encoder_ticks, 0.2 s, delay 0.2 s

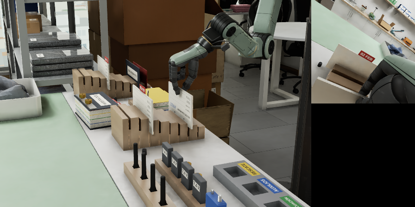R joints -64 19 98 -31 -85 42, 435 500 160, 11 5 -99, 96 26 12, 0, tips 19 48 148, 23 65 149, 8 54 76, -13 51 68. Torso joints 710. Base. Camera 286 1945 583, 15 -94 -31, -99 -16 -1
1324,2262,3166,1699,1084,2530,0,19,48,148,23,65,149,8,54,76,-13,51,68,710,0,0,2048

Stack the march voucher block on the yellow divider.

1368,2270,3273,1726,1003,2442,0,25,83,129,29,30,130,8,54,76,-13,51,68,710,0,0,2048
